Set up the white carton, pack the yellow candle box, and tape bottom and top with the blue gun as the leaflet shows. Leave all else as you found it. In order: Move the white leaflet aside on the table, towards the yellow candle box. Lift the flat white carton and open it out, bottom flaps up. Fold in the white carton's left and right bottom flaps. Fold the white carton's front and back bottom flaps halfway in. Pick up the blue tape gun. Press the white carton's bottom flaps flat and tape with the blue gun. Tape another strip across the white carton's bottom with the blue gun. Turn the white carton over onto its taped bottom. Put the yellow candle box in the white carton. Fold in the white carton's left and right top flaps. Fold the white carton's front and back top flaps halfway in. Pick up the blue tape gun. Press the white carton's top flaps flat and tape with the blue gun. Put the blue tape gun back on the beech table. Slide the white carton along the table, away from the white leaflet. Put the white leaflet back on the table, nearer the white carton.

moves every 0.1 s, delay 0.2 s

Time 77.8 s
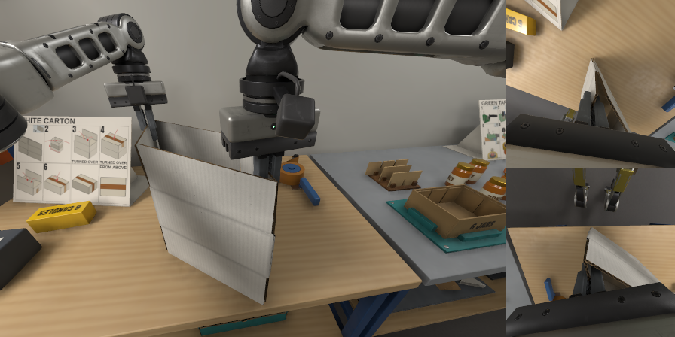C530 R504545305500600501406500465003e575497290 L435543356505599490593499536003e421511293

R501500515500513499500 L500499485501512501500
R499503516500514499500e494499502 L502502484501513501500e482497490
R498506517499514500500e493500503 L503506483501513501500e482496489
R497507517499513500500e492502504 L503508483501513500500e482497490
R497507516500512500500e492503504 L504508484500512500500
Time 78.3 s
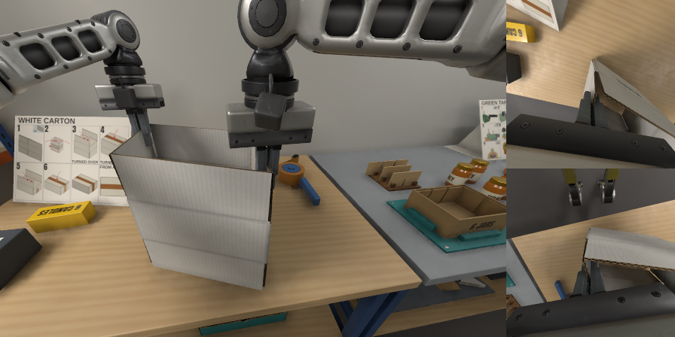C530 R504546313500600501401501487003e572497291 L435544347502600490599500514003e410510288

R498505510500508500500e494502503 L503505490
Re497501502 L501501496500502500500
hold
hold
R500504500 L500503500
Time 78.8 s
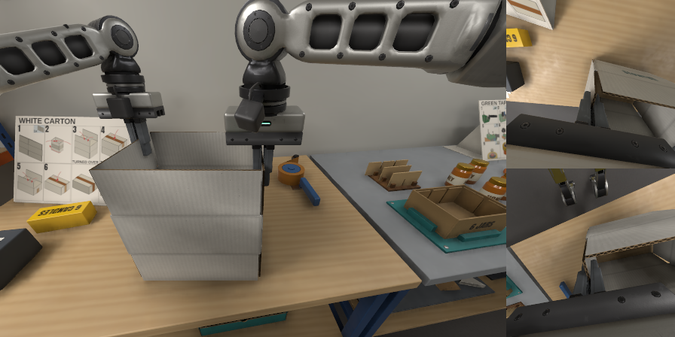C530 R503548317500600502400500498003e570498292 L436546343501600491600499503003e405510285

R500506500498500500520 L500505500499500501520
hold
R501503501
hold
R500499499499499500523 L500499499499500500523
